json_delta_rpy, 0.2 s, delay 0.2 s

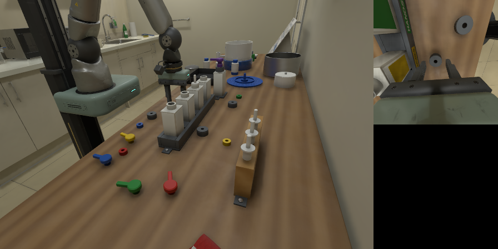R 409 28 41, 0 0 -100, -100 0 0, 50. Base. Camera 727 -604 330, -36 80 -49, 93 37 -7

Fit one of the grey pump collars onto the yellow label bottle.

{"arm": {"position": {"x": 0.8, "y": 0.3, "z": -13.3}}}
